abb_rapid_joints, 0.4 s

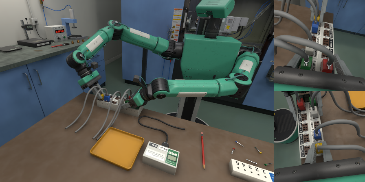R joints -42 116 22 74 -29 77 -99, 575 -541 65, 5 56 -83, 100 -10 0, 17. L joints 82 -21 -85 50 -70 44 -39, 562 -420 37, -8 -81 -58, -99 10 0, 78. Torso joints 485. Camera 1148 -219 460, -85 -20 -50, -25 97 3
T_ROB_R: MoveAbsJ [-42.0,116.3,21.7,74.0,-29.0,76.9,-98.7], vmax, fine, tool0;
T_ROB_R: g_MoveTo 16.8;
T_ROB_L: MoveAbsJ [82.0,-20.7,-84.9,49.8,-70.4,44.0,-38.5], vmax, fine, tool0;
T_ROB_L: g_MoveTo 77.9;
Set_torso [484.8];

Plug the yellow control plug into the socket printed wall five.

T_ROB_R: MoveAbsJ [-41.2,116.5,21.7,73.6,-29.0,77.8,-98.3], vmax, fine, tool0;
T_ROB_R: g_MoveTo 0.0;
T_ROB_L: MoveAbsJ [81.2,-21.4,-85.6,48.7,-70.8,43.8,-38.9], vmax, fine, tool0;
T_ROB_L: g_MoveTo 67.7;
Set_torso [483.5];
